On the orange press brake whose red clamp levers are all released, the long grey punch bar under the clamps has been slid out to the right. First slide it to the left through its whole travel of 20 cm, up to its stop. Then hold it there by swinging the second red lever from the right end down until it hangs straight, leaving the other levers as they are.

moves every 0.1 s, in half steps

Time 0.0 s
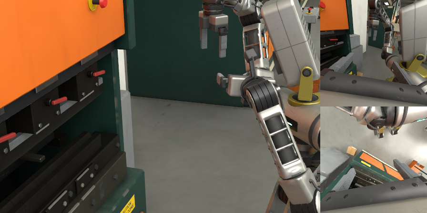C522 R546620663500600500542500409110e586600711 L556613578493515599599512505110e589670509

R500500500500500500460
R492504502498502501460
R481510508495506504460e479516521
R462524518490512507460e456536542
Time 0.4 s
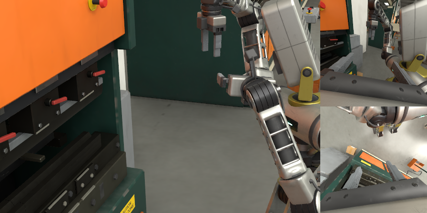C522 R543621664498600497539498408055e584601713 L556613578493514599599512505110e589670509

R438538529484520509460e450552555
R421548534478526511460e466556554
R413552539475526514500e482556551
R412552541475526514500e483562549
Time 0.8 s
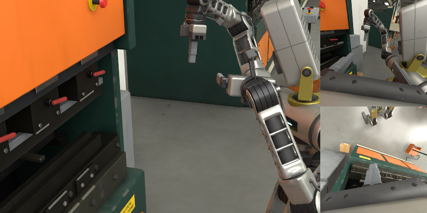C522 R526632671488598482523485404000e576613725 L556613578493515599599512505110e589670509

R410552542474524512500e476570547
R410554542472522512500
R411552544471522513500
R411552546471522513500
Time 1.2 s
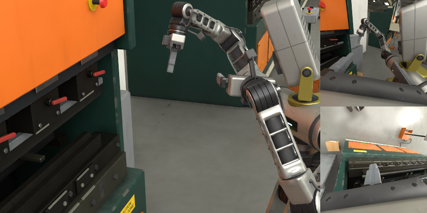C522 R507643681476590465508466406000e570630735 L556613578493515599599512505110e589670509

R411552546471520513500e471598530
R415550542471520513500e490580522
R420546541470518511500e507552515
R427542541468518512500e522528512
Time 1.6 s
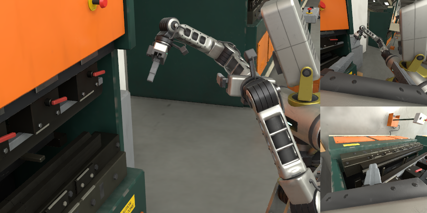C522 R489654689463578450500446416000e567647740 L556613578493515599599512505110e589670509

R431542542469518514500
R437538542469520514500
R443534538469520514500
R450530534471522513500
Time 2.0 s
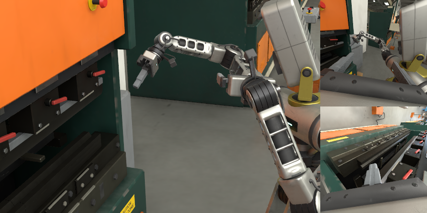C522 R477661696450563440496429429000e572649741 L556613578493515599599512505110e589670509

R455526532472524511500
R463522530472524511500
R468518526472526512500
R473514523474526512500
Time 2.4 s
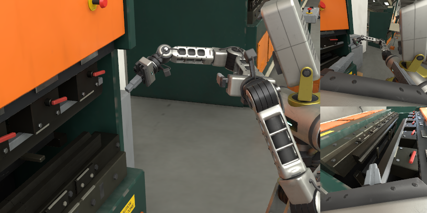C522 R468666703432543440491414449000e576651742 L556613578493515599599512505110e589670509

R479512521474528510500
R482510518476530509500
R486508517478530509500
R489506514478530509500
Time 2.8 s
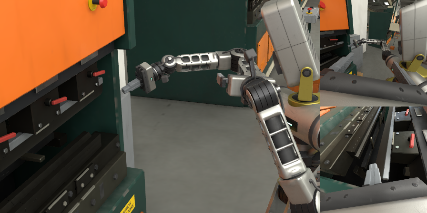C522 R465668707420529448488407465000e581653743 L556613578493515599599512505110e589670509

R492504515478532509500
R491502513479532506500
R493502512479532506500
R495500512479532506500
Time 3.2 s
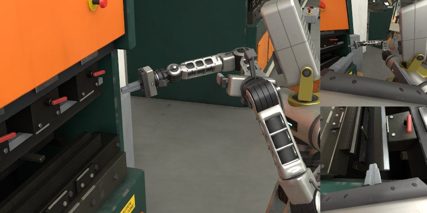C522 R463669710407516467488402486000e584652743 L556613578493515599599512505110e589670509

R497500511479532506500
R497498511479532506500
R495498512480532508500
R495498512481532508500e482478495
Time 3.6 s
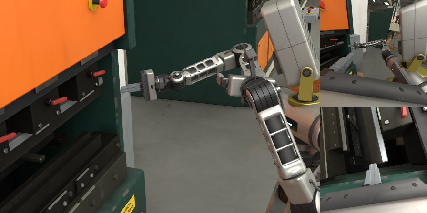C522 R462669712401507489492400504000e583648742 L556613578493515599599512505110e589670509

R497498511481534506500e475484495
R497498509478534504500e472494496
R495498510479532506500
R491500513481532506500
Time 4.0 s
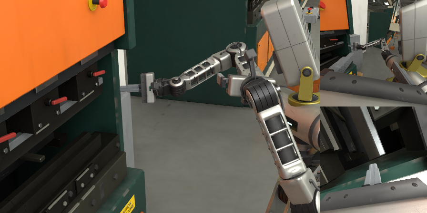C522 R461668715401503512499402521000e578646742 L556613578493515599599512505110e589670509

R489498514481532506500
R488498514479532506500
R482496516480532508500
R468498520480530508500
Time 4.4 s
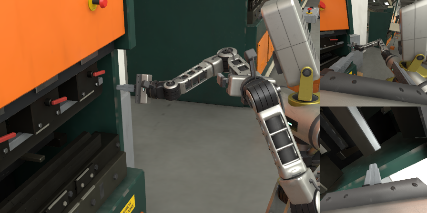C522 R458668718406502535510407534000e568651741 L556613578493515599599512505110e589670509

R451498525481526508500
R443498526487518506500
R444500523
R453500518
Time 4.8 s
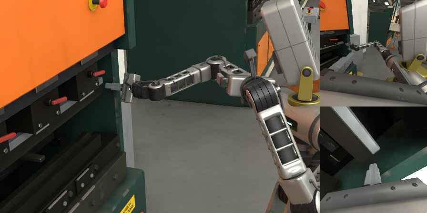C522 R448668723410502544517410540000e557658737 L556613578493515599599512505110e589670509

R464498513500500500500
R479498506
R492500502
hold
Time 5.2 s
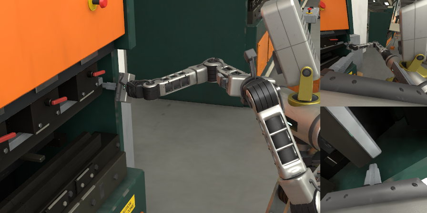C522 R442668725410502544517410540000e554660736 L556613578493515599599512505110e589670509

hold
hold
R495500491
R492498481
R488498472
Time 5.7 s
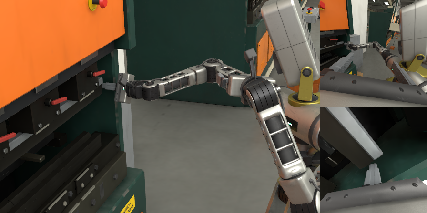C522 R442668723410502544517410540000e553661735 L556613578493515599599512505110e589670509

R485498465
R481498449
R469498419
R459498391
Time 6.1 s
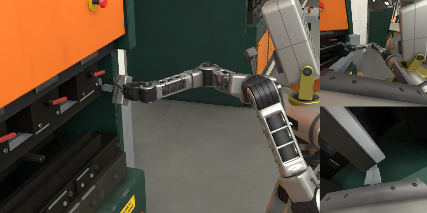C522 R440668718412503548519410539000e547665732 L557613580493515599599512505110e589670509

R454498382
R458498387
R461498399
R463498405e446516439
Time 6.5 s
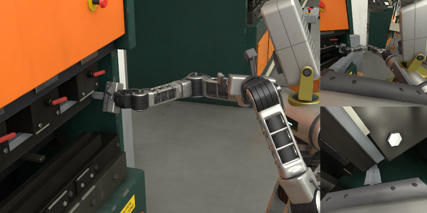C522 R433668700411503546518410539000e534671721 L557613579493515599599512505110e589670509

R462498403e446512433
R460500403
R462500407
R469500424
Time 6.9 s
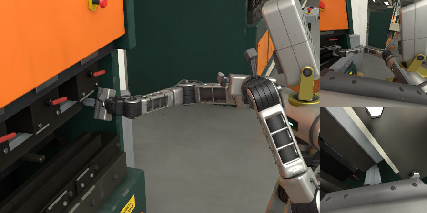C522 R427667682411502546518410539000e525674708 L557613579493515599599512505110e589670509

R474500441
R481500458
R484500467
hold
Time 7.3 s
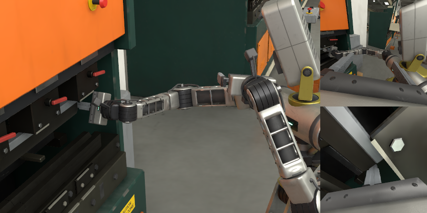C522 R424667674411502546518410539000e521675701 L557613579493515599599512505110e589670509

hold
hold
R497500490
R511500497
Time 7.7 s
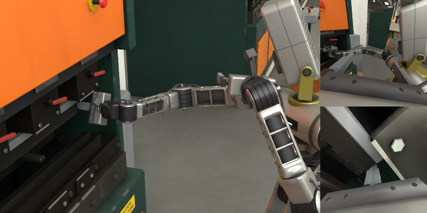C522 R424667674411502546518410539000e521675701 L557613579493515599599512505110e589670509

R544498487494496502500
R577492473487496500500
R582482452479496498500
R570470433469496495500
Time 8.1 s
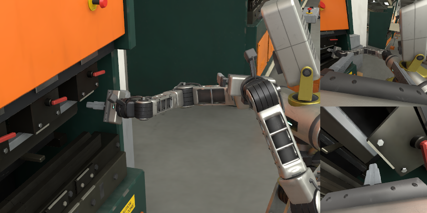C522 R437666668409506542516414548000e524675706 L556613579493515599599512505110e589670509

R553456419467496493500
R539442413467498493500
R522436412469498493500
R509434412468498491500
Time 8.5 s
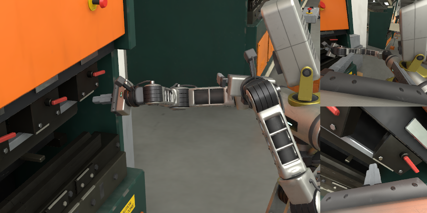C522 R445653648409522536510429570000e517672693 L556613578493515599599512505110e589670509

R497434413470496492500
R487432414473494494500
R475432418474494495500
R465436419475492495500
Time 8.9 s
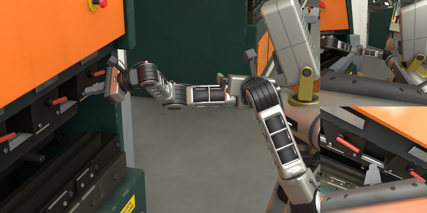C522 R442638630410534527504445583000e513663673 L556613578493515599599512505110e589670509

R450446425476490497500
R437458437479490498500
R436478461483492499500
R444494479487494500500
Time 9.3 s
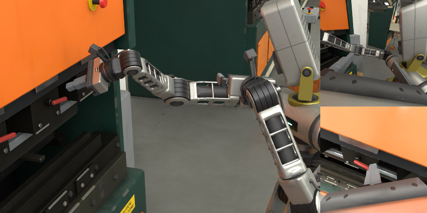C522 R429631618409539516498457590000e514652657 L556613578493515599599512505110e589670509

R456504492492496500500
R470508499496496501500
R484506503498498501500
hold
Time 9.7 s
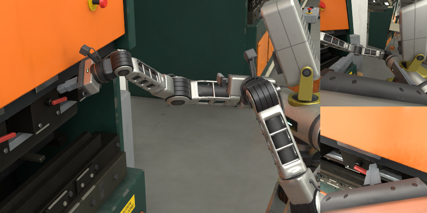C522 R424632618409540513496460592000e515650654 L556613578493515599599512505110e589670509

hold
hold
R499510502
R497522505
R497534503
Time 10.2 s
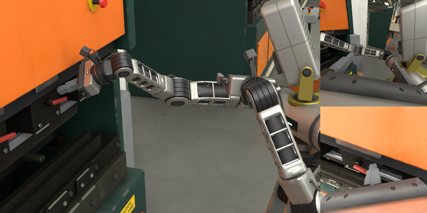C522 R424634618409540513496460592000e515652656 L556613578493515599599512505110e589670509

R498540499
R496546493
R494554487
R492552480
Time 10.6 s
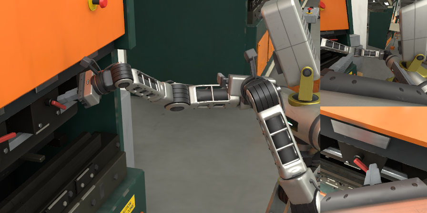C522 R423642617409538513496460592000e514657657 L557613578493515599599512505110e589670509

R490548474
R486540469
R486532467
R488522468
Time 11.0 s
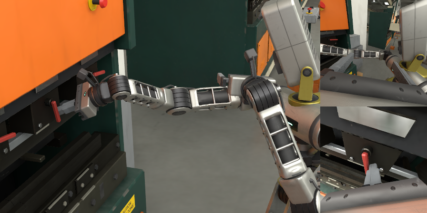C522 R421649611409539514497460592000e515659652 L557613579493515599599512505110e589670509

R492518473
hold
hold
hold
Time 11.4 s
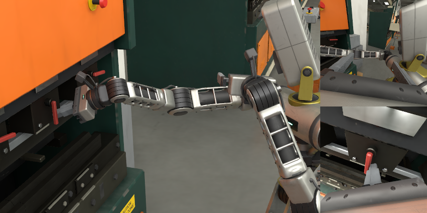C522 R420649610409539514498460592000e516658649 L557613579493515599599512505110e589670509

R500506494
R507500502
R533494505
R561488507
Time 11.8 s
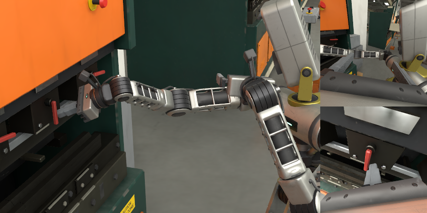C522 R425649610409539513496460592000e515660652 L556613578493514599599512505110e589670509

R577484506
R581486499500500500540
R579486491500500500540
R570484491499500498540
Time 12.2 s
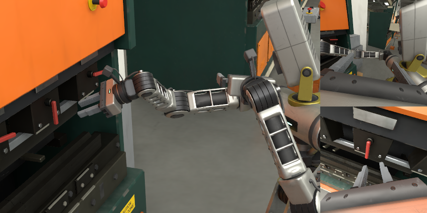C522 R442645610409539513496460592043e513664659 L556613578493515599599512505110e589670509

R553488495501500498540
R534494496502500499540
R516498497500500500537
hold
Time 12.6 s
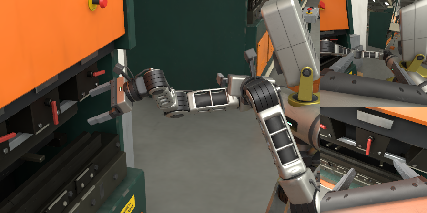C522 R448644609409539512495460592110e513664659 L556613578493515599599512505110e589670509

hold
hold
hold
hold
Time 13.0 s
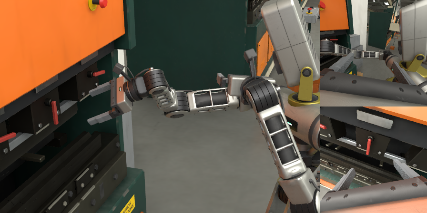C522 R448644609409539512495460592110e513664659 L556613578493515599599512505110e589670509

hold
hold
hold
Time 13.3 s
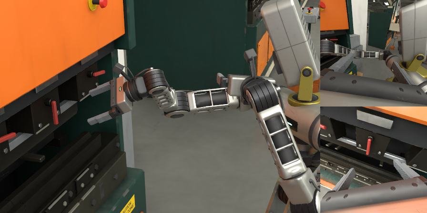C522 R448644609409539513495460592110e513664659 L556613578493515599599512505110e589670509

hold
hold
hold
hold
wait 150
done
